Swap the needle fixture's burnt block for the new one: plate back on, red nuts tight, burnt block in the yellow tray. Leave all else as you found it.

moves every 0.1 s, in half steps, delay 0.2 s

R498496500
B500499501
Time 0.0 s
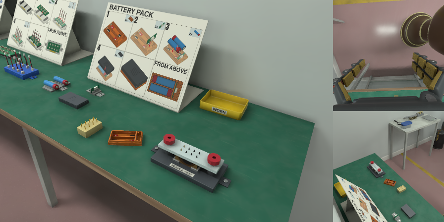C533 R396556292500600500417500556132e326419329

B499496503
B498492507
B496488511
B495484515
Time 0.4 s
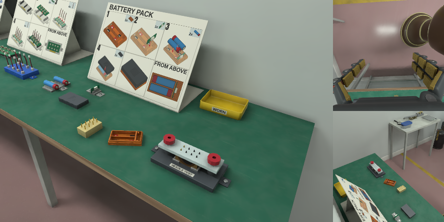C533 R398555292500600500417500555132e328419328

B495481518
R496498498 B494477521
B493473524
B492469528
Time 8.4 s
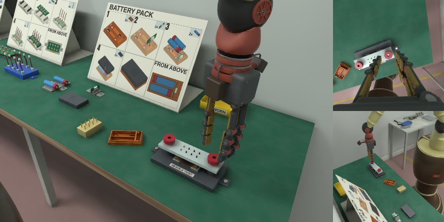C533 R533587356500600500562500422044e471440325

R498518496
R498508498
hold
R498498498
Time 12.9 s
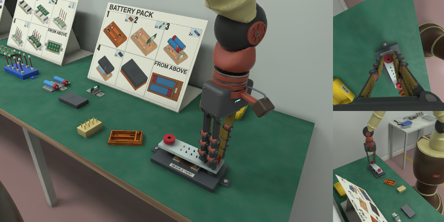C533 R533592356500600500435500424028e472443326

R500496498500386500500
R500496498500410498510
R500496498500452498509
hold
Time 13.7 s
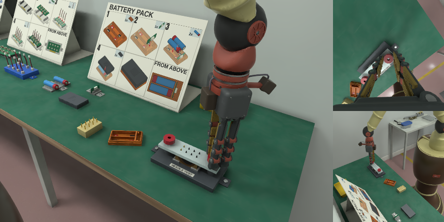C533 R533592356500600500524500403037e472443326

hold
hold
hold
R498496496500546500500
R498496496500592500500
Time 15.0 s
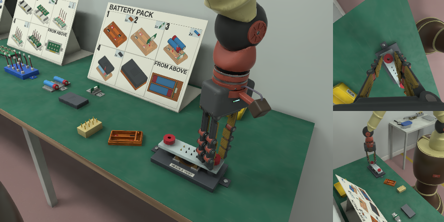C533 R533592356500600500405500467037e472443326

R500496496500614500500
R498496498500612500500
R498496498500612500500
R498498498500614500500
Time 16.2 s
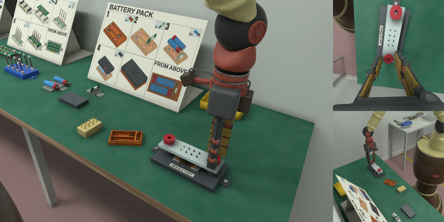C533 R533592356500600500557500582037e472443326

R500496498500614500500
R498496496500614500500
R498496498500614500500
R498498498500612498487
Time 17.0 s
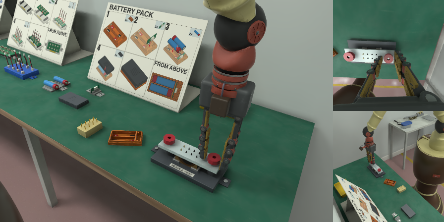C533 R533592356500600500577500436037e472443325

R500496498500454500500
R500496498500412500500
R498496498500392500500
R498498498500388500500
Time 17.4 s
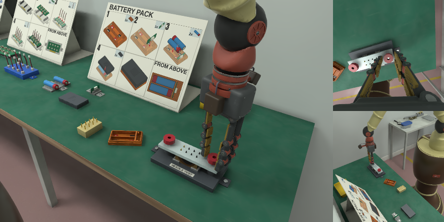C533 R533592356500600500579500439037e472443325

R498496498500386500500
R500496498500386500500
R500496498502388500500
R500496498502388500495
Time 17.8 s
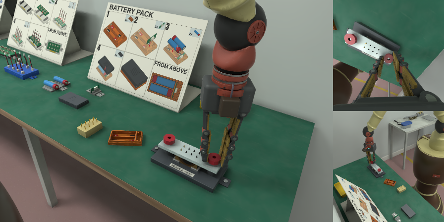C533 R533592356500600500599500517028e471443326

R498496498500388500500
R498496498500386500500
R498496498500386500500
R498496498500386500500
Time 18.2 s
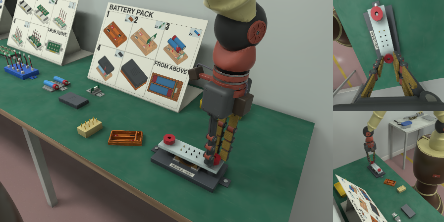C533 R533592356500600500554500584028e471443325

R498496498500388500500
R498496498500388500500
R498496498500386500500
R498496498500386500500
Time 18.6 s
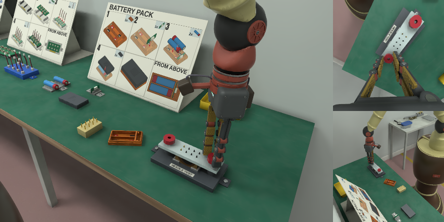C533 R533592356501600500475500597028e471443325

R498496498500388500500
R498496498500388500500
R498496498500386500500
R498496496500386500500
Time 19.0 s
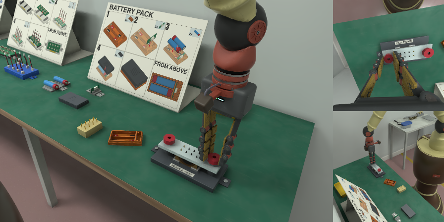C533 R533591356500600500412500547028e471443325

R498496496500388500500
R498496496500388500500
R498496496500386500500
R498496496500386500500
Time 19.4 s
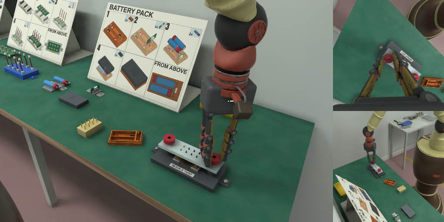C533 R533591356500600500406500466028e471443325

R498496496500388500500
R498496496500388500500
R498496496500386500500
R498496496500394500510
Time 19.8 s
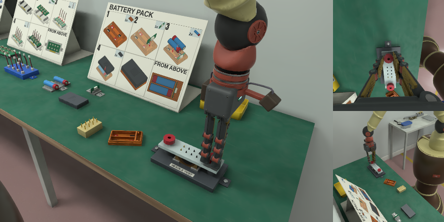C533 R533591356500600500461500408028e471443325

R498496496500432500509
R498496496500472500500
R498496496500492500500
hold
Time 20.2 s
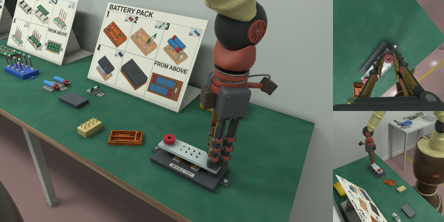C533 R533591356500600500522500402030e471443325

hold
hold
R500498498
hold
hold
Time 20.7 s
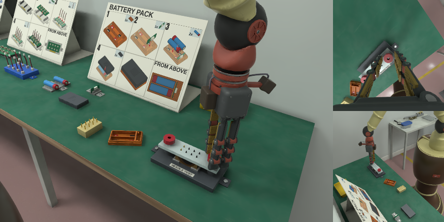C533 R533591356500600500524500403037e471443325

hold
R498496498500546500500
R498496498500594500500
R500496498500614498500
R500496498500614498500
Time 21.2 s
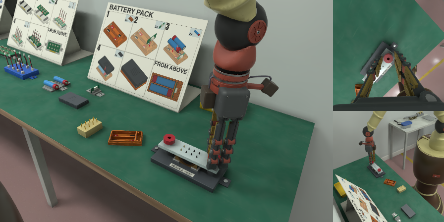C533 R533591356500600500491500400037e471444325

R498496498500614500500
R498496498500614500500
R500498498500612500500
R500498498500612500500
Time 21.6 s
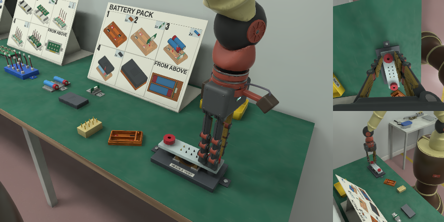C533 R533591356500600500420500440037e471443325

R500496498500614500500
R500496498500614500500
R498496498500614500500
R498496496500614500500
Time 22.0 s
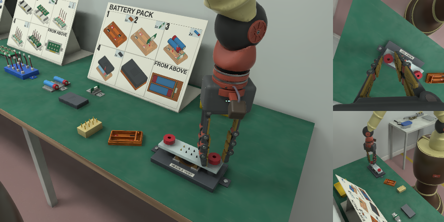C533 R533591356500600500402500519037e471444325

R498496498500614498500
R500496498500612500500
R500496498500612500500
R500496498500614500500
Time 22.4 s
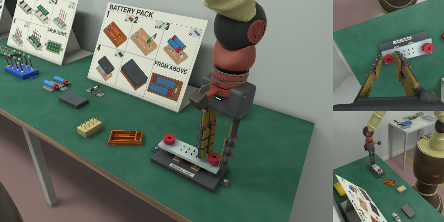C533 R533591356500600500448500585037e471444325

R498498498500614500500
R498496498500614500500
R498496496500614500500
R498496498500614498500
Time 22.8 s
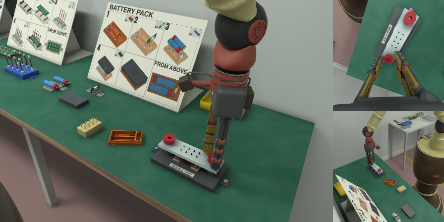C533 R533591356500600500529500596037e471444325

R498496498500612498500
R500496498500612500500
R500496498502614500500
R500498498502614500500
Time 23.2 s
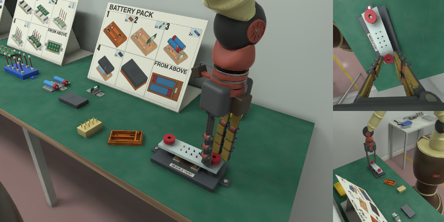C533 R533591356500600500590500543037e471444325

R498498496500614500500
R498496498500614500487
R498496498500614500500
R498496498500604500500
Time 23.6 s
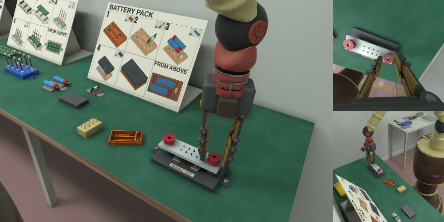C533 R533591356500600500592500462037e471444325

R498498498500564500500
R500496498500514498500
R500496498500456498500
R500496498500410500500
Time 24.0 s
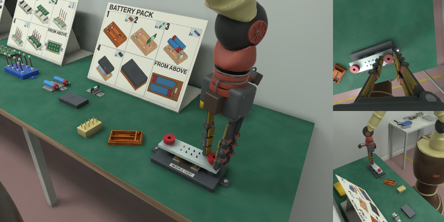C533 R533591356500600500565500424028e471444325

R500496498500390500500
R500496498500388500495
R500496498500388500500
R500496498500386500500
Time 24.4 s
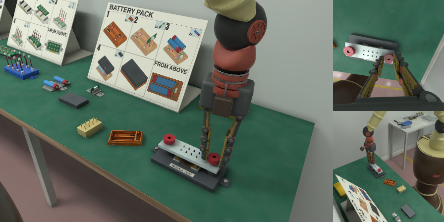C533 R533591356500600500599500486028e471444325

R500496498502386500500
R500496498502388500500
R500496498500388500500
R500496498500386500500
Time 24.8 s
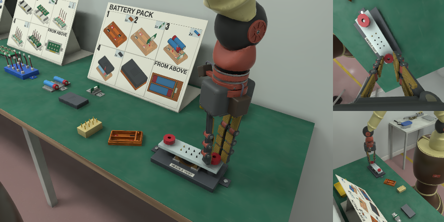C533 R533591356500600500578500563028e471444325

R498496498500386500500
R498496498500388500500
R498496498500388500500
R498496498500386500500
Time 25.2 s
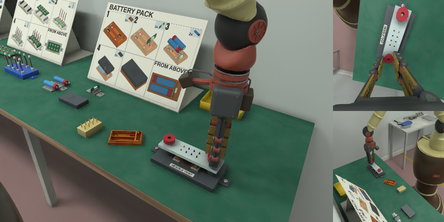C533 R533591356500600500506500600028e471444325

R498496498500386500500
R498496498500388500500
R498496498500388500500
R498496498500386500500
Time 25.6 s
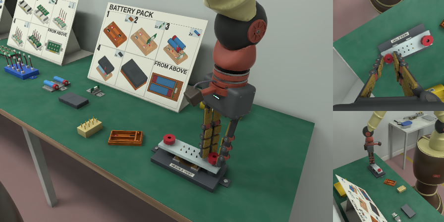C533 R533591356501600500430500571028e471444325

R498496498500386500500
R498496498500386500500
R498496496500388500500
R498496496500388500500
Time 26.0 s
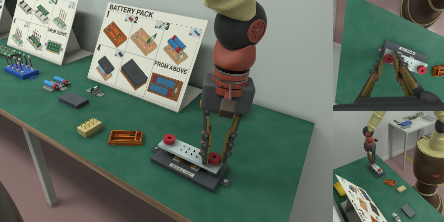C533 R533591356501600500400501496028e471444325

R498496496500386500500
R498496496500386500500
R498496496500388500500
R498496496500388500500
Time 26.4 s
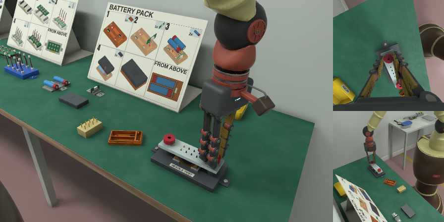C533 R533591356500600500435501424028e471444325

R498496496500386500500
R498496496500394500510
R500496496500432500509
R500496496500472500500
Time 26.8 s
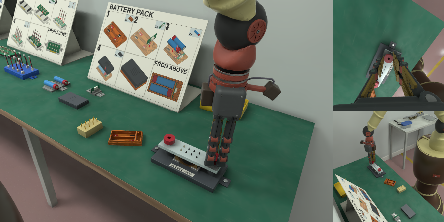C533 R533591356500600500511500401028e471444325

hold
R500496498500498500500
hold
hold
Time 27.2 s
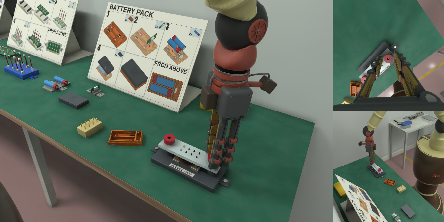C533 R533591356500600500524500403037e471444325

hold
hold
R498496496500548500500
R498496496500594500500
R498498498500612500500
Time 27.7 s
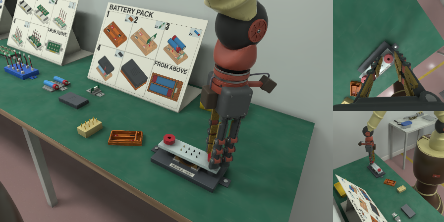C533 R533591356500600500520500402037e471444325

R498498498500612500500
R498498498500614500500
R500496498500614500500
R500496498500614500500
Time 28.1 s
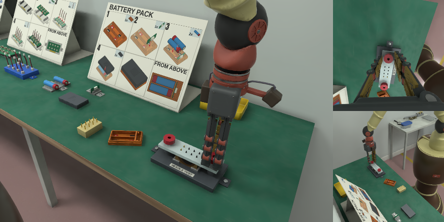C533 R533591356500600500443500418037e471444325

R500496498500614500500
R498496498500614500500
R498496498500614500500
R498496498500612500500
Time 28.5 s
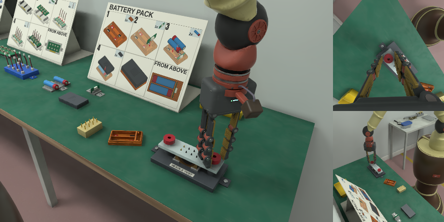C533 R533591356500600500401500488037e471444325

R498498496500612500500
R500498496500614500500
R500496498500614500500
R500496498500614500500
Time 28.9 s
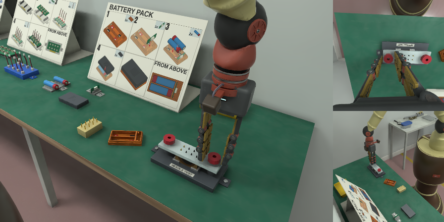C533 R533591356500600500424500565037e471444325

R498496498500614500500
R498496498500614500500
R498496498500612500500
R498496498500612500500
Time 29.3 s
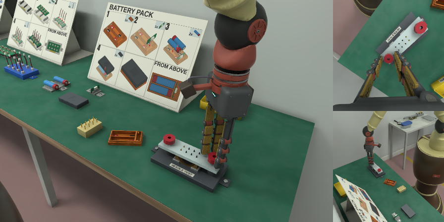C533 R533591356500600500498500600037e470444325

R498498498500614500500
R498498498500614500500
R498496496500614500500
R500496496500614498500
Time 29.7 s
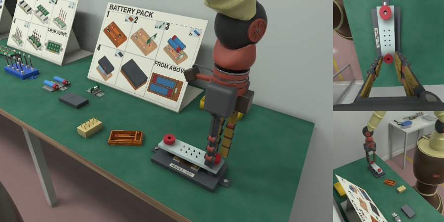C533 R533591356500600500573500569037e471444325

R500496498500614498500
R498496498502612500500
R498496498502612500487
R498498498500614500500
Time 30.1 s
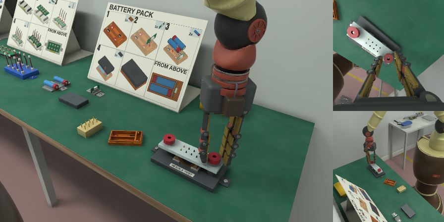C533 R533591356500600500600500492037e470444325

R498498498500606500500
R500496498500566500500
R500496498500514500500
R500496498500454500500
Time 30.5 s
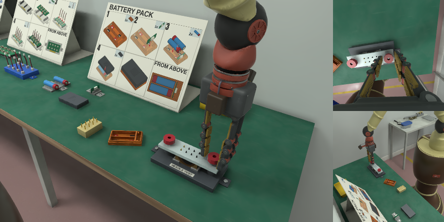C533 R533591356500600500566500425036e470444325

R498496498500410498500
R498496498500390500500
R500496498500388500495
R500496498500388500500
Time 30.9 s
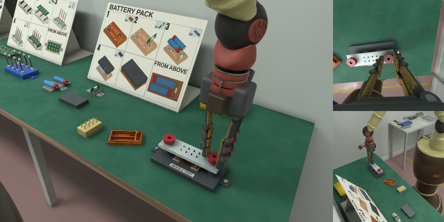C533 R533591356500600500590500456028e470444325

R500496498502386500500
R500496498502386500500
R500496498500388500500
R500496498500388500500
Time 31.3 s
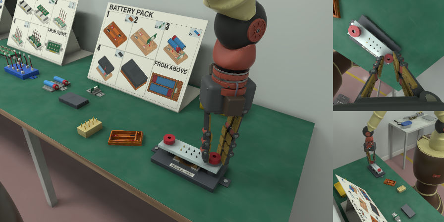C533 R533591356500600500593500537028e470444325

R500496498500386500500
R498496498500386500500
R498496498500388500500
R498496498500388500500
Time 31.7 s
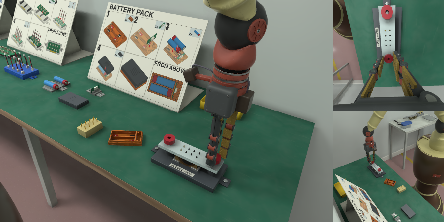C533 R533591356500600500535500594028e470444325

R498496498500386500500
R498496498500386500500
R498496498500388500500
R498496498500388500500
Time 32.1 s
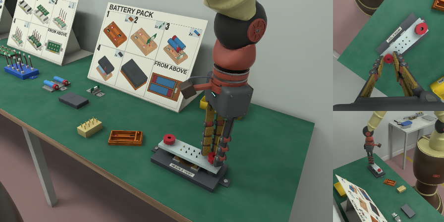C533 R533591356501600500455500589028e470444325

R498496498500386500500
R498496498500386500500
R498496498500388500500
R498496498500388500500
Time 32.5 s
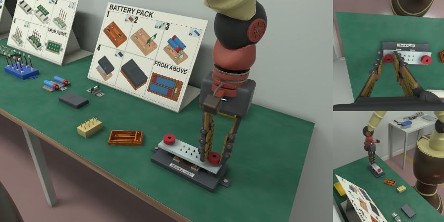C533 R533591356501600500404501527028e470444325

R498496498500386500500
R498496498500386500500
R498496498500388500500
R498496496500388500500
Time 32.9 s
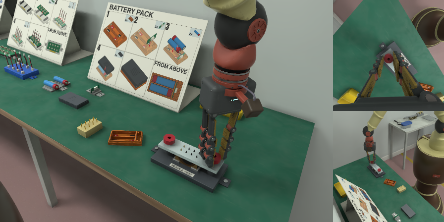C533 R533591356500600500415500447028e470444325

R498496496500386500500
R498496496500386500500
R498496496500394500510
R498496496500432500509
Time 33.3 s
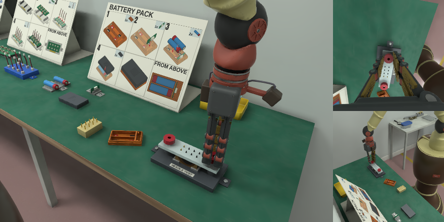C533 R533591356500600500482500402028e470444325

R498496496500472500500
hold
hold
R500496498500500500500
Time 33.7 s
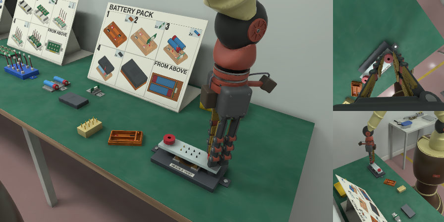C533 R533591356500600500523500403028e470444325

hold
hold
hold
hold
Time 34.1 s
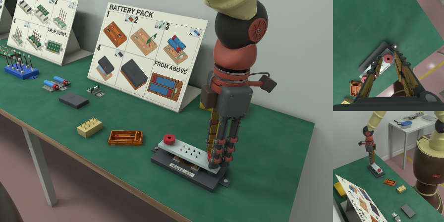C533 R533591356500600500524500403037e470444325

R498496498500546500500
R498496498500592500500
R498498498500612500500
R498498496500612500500
